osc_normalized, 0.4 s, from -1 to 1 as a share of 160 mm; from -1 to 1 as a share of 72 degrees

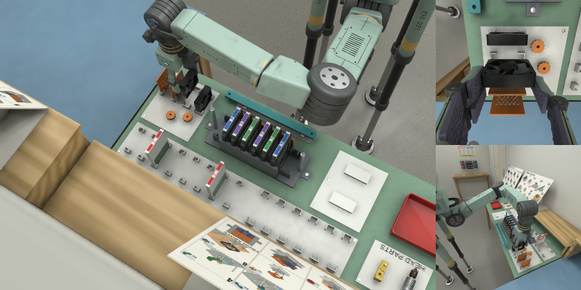R 519 -370 114, 0 -1 -100, 99 -15 0, 59. Base. Camera 1029 35 1146, -33 -22 -92, -39 92 -9

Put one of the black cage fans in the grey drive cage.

[0.180, 0.342, 0.401, 0.000, 0.000, 0.000, 0.17, 0.000, 0.000, 0.000]
